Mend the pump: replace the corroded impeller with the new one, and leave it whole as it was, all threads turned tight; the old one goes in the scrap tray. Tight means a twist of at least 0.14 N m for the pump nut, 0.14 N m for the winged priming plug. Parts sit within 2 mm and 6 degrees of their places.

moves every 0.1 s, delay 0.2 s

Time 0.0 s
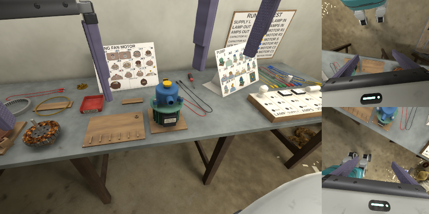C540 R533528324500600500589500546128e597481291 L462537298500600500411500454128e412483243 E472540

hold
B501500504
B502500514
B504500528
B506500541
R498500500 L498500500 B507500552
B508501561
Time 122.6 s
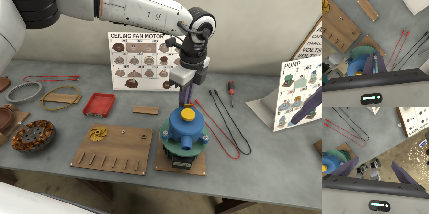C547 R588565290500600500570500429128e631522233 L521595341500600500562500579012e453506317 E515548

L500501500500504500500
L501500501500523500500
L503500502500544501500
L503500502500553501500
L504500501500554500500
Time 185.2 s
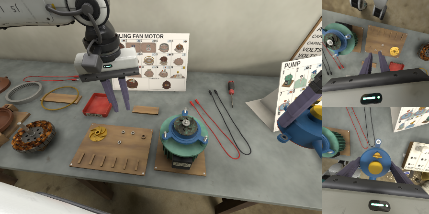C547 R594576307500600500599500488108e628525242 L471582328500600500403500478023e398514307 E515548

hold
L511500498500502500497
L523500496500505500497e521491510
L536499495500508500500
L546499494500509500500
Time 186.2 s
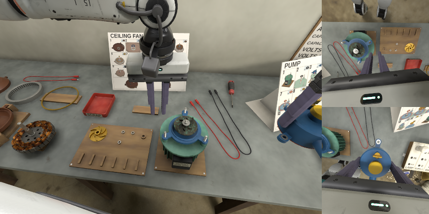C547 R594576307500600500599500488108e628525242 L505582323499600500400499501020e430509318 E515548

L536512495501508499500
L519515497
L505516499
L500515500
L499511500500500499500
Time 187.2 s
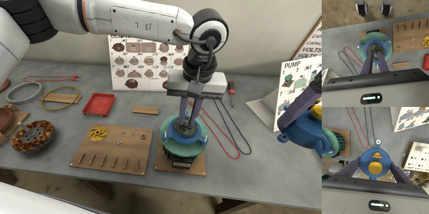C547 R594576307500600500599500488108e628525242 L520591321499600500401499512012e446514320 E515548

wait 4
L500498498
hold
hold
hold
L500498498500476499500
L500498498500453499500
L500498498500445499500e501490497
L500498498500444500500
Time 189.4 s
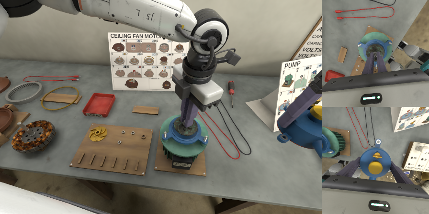C547 R594576307500600500599500488108e628526242 L520591321500600500564500423012e449500314 E515548

L500498500500444500500
L500498500501444500500e508483488
L500498500501445500500
L500498500500445500500
L500498500500444500500
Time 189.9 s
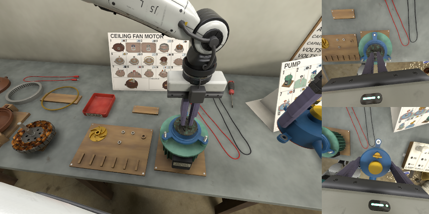C547 R594576307500600500599500488108e628525242 L520591321500600500598500520012e453492309 E515548

L500498499500444500500
L500498499501445500500
L499498499500449500500
L499498499500468500500
hold
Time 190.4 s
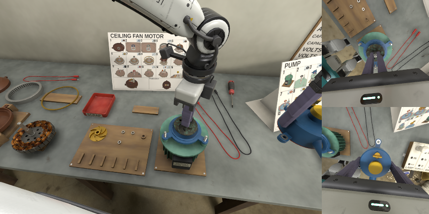C547 R594576307500600500599500488108e628525242 L521591321500600500531500595012e458485302 E515548

hold
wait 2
L499498499500500500510
L499498499500500500506
hold
hold
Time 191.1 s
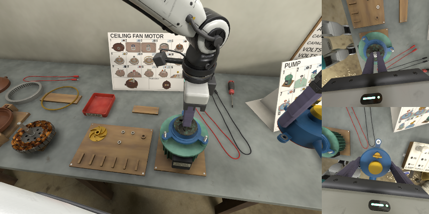C547 R594576307500600500599500488108e628525242 L521591321500600500513500599012e459484301 E515548

L499499499500504500500
L500500500500524500500
L500500500500545500500
L499500500500554500500
L499500500501557500500
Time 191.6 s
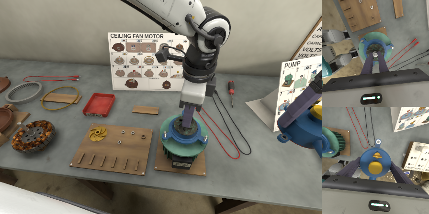C547 R594576307500600500599500488108e628525242 L521591321500600500547500588018e456487304 E515548

L499500499501557500500e492512511
L499500499500556500500
L500500499500556500500
L500500500500557500500
L499499500500557500500
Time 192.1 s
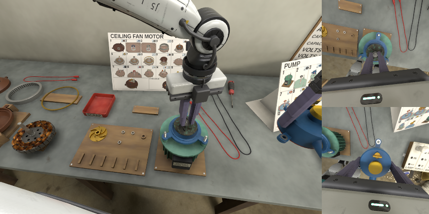C547 R594576307500600500599500488108e628526242 L521591321500600500600500499018e451495311 E515548

L499499500500556500500e494512507
L499500499500556500500
L500500499500557500500
L500500499500557500500
L499500500500556499500e496510505
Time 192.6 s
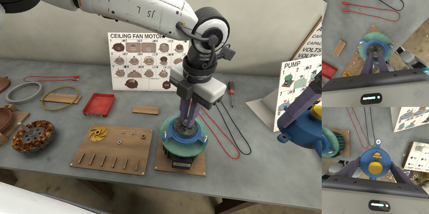C547 R594576307500600500599500488108e628526242 L521591321500600500545500411018e448503316 E515548

L499500499500556500500
L500499499500557500500
L500499499500557500500
L499500500500556500500
L499500500500556500500e498507502
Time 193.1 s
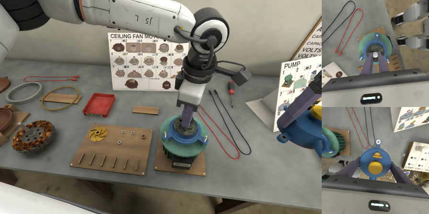C547 R594576307500600500599500488108e628526242 L521591321500600500433500426018e447509318 E515548

L500500500500556500500
L499499499500557500500
L499499499500557500500
L499500499500556500500
L500500500500552500482e500504501
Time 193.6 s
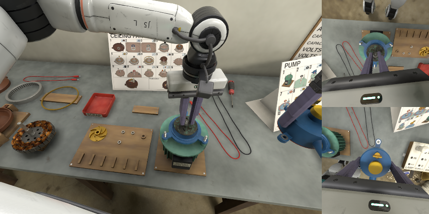C547 R594576307500600500599500488108e628525242 L521591321500600500403500525018e446514320 E515548

L500500500501533500500
hold
hold
L500500498500496500500
L500500499499476500500
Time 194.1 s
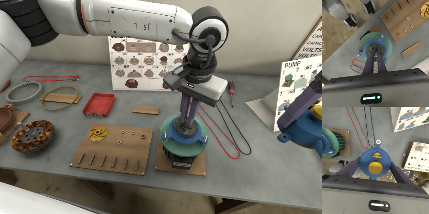C547 R594576307500600500599500488108e628525242 L521591321500600501420500560012e445515320 E515548

L500500499499454500500
L500500498500445500500
L500500498500444500500
L500500498500443500500e501489497
L500500498500443499500
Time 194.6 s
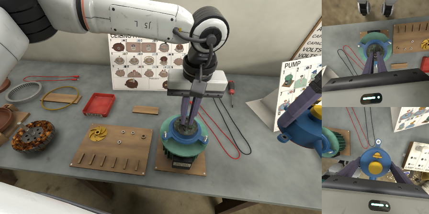C547 R594576307500600500599500488108e628525242 L520591321500600500403500474012e446513320 E515548

L500500498500444499500
L500500499500444499500
L501500499500443499500e503488495
L501500499500443499500
L501500499500443499500
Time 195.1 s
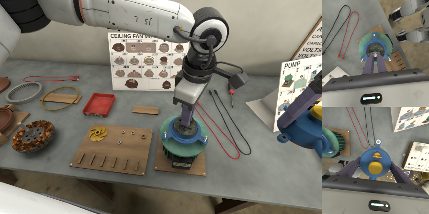C547 R594576307500600500599500488108e628526242 L520591321500600500468500405012e447507318 E515548

L501500499500444499500
L501500499500444499500e504486494
L501500499500443500500
L501500499500443500500
L501500499500443499500
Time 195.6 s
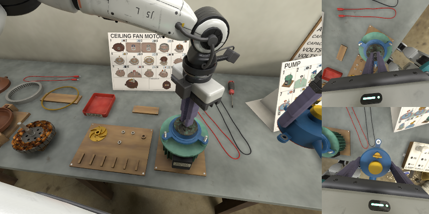C547 R594576307500600500599500488108e628526242 L520591321500600500577500436012e449501315 E515548

L500500499500444499500e506484490
L500500500500444500500
L500500500500443500500
L500500500500443500500
L500500499500444500500
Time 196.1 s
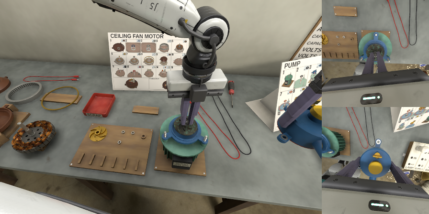C547 R594576307500600500599500488108e628526242 L520591321500600500596500528012e452493310 E515548

L500500499500444500500
L500500499500443501500
L500500499500447501500
L499500499500468500500
L499500499500490500500
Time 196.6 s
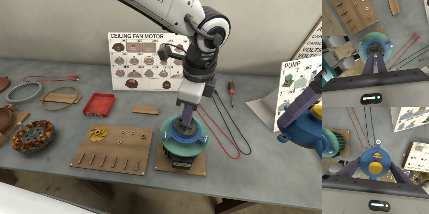C547 R594576307500600500599500488108e628525242 L521591321500600500522500598012e458485303 E515548

hold
L500500499500500500500
hold
L499500499500500500510
L499500499500500500506
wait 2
L500499500500504500500
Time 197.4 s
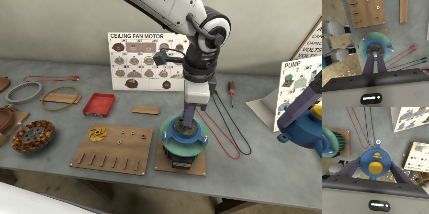C547 R594576307500600500599500488108e628525242 L521590321500600500512500599013e459484302 E515548

L500499500500525500500
L500500500500546500500
L499500500500555500500
L499499500500556499500
L500500499500556499500
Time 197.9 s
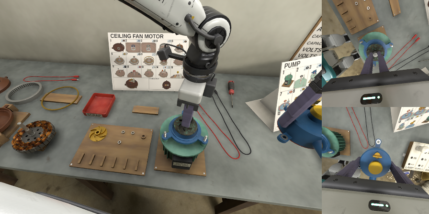C547 R594576307500600500599500488108e628525242 L521591321500600500557500582018e455489306 E515548

L500500499501556500500
L499500500501557500500e494511508
L499500500500557500500
L499499500500556500500
L500499500500556500500
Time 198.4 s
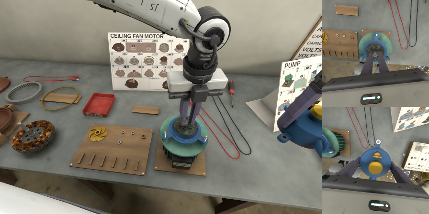C547 R594576307500600500599500488108e628526242 L521591321500600500599500488018e450497312 E515548

L500500499500557500500
L499500499500557500500
L499500499500556500500e496510505
L500500500500556499500
L500499500500557500500
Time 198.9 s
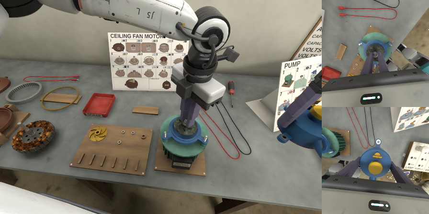C547 R594576307500600500599500488108e628525242 L521591321500600500535500406018e448504316 E515548

L499500499500557500500
L499500499500556500500e498509503
L499500499500556500500
L500499500500557500500
L500499500500557500500
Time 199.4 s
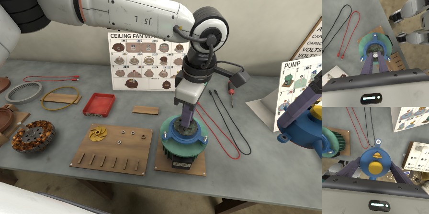C547 R594576307500600500599500488108e628525242 L520590321500600500433500425018e446510319 E515548

L500500500500556500500e499506502
L499500499500556500500
L499500499500557500500
L499500499500553500482
L500499500500532500500
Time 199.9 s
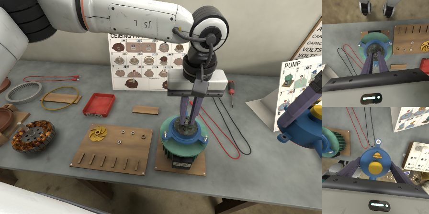C547 R594576307500600500599500488108e628526242 L521590321500600500403500525018e445515320 E515548

L500500500501511500500
hold
L500500499500496500500
L500500499500475500500e501495499
L500500499500454500500
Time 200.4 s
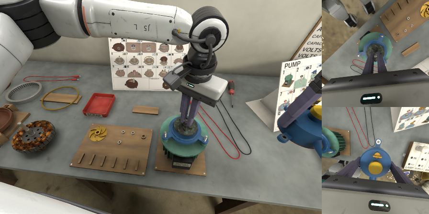C547 R594576307500600500599500488108e628525242 L521591321500600500420500560012e446517321 E515548

L500500499500445500500
L500500499500444499500e501490497
L500499499500444499500
L500500499500443500500
L500500499500443500500
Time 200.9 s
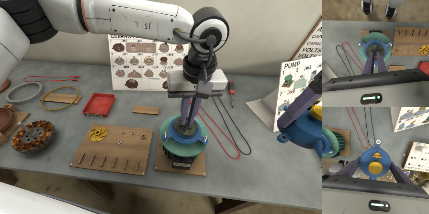C547 R594576307500600500599500488108e628526242 L520591321500600500403500475012e446512319 E515548

L500500499500443499500e501489496
L500500499500443499500
L500500499500444500500
L500500499500444500500
L500500499500443500500e503486494
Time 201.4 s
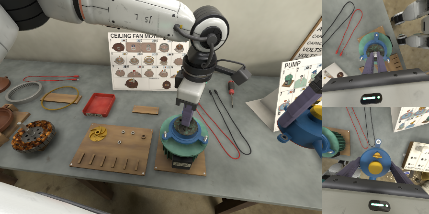C547 R594576307500600500599500488108e628525242 L520590321500600500489500401012e447506317 E515548

L500500499500443500500
L500500499500444500500
L500500499500444500500
L500500499500443500500
L500500499501443500500e507484491
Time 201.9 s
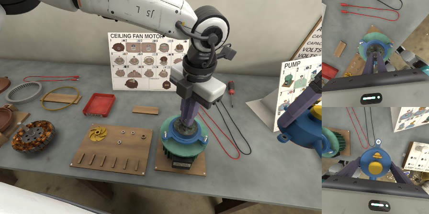C547 R594576307500600500599500488108e628525242 L521590321500600500576500436012e449500314 E515548

L500500499500444500500
L500500499500444500500
L500500499500443500500
L500500499500443500500e511484486
L500500499500444500500
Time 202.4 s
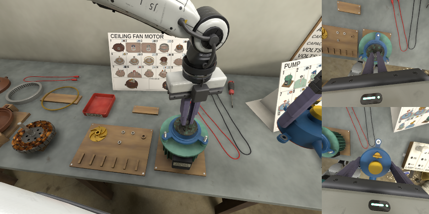C547 R594576307500600500599500488108e628526242 L521591321500600500588500548012e453492309 E515548

L500500499500444500500
L500500499500448500500
L500500499500468500500
L500500499500489500500
hold
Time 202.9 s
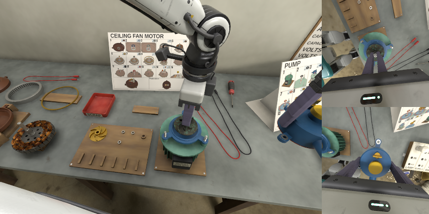C547 R594576307500600500599500488108e628525242 L520590321500600500517500599012e458484302 E515548

hold
L500500499500501500510
L500500499500501500506
hold
hold
L499499500500500500500
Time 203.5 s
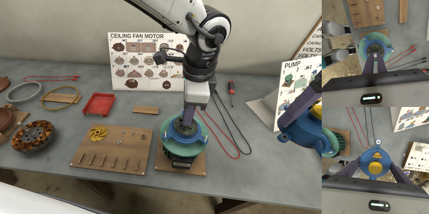C547 R594576307500600500599500488108e628525242 L521590321500600500512500599022e458484302 E515548

hold
L499499500500504500500
L500499500500524500500
L500500499500546500500
L499500499500555500500
